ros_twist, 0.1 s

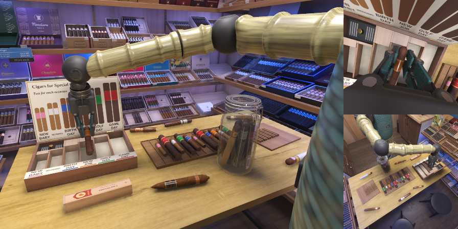R 890 -1 857, 22 -8 -97, -31 -95 0, 22. Base. Camera 156 228 1189, 70 -62 -36, -66 -76 1

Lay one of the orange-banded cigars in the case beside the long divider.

twist: {linear: {x: -0.007, y: -0.004, z: -0.070}, angular: {x: -0.04, y: -0.12, z: 0.00}}
gripper: {position: 0.018}
cmd_vel: {linear: {x: 0.000, y: 0.000}, angular: {z: 0.00}}
